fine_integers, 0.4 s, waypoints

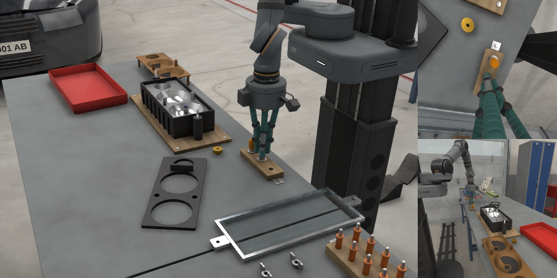R 369 166 49, 0 1 -100, -50 -86 0, 14. Base. Camera 946 1074 667, -37 -80 -48, -91 42 0
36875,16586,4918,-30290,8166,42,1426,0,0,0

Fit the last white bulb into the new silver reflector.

37390,15205,15199,-30290,8169,43,40,1,-6,-2
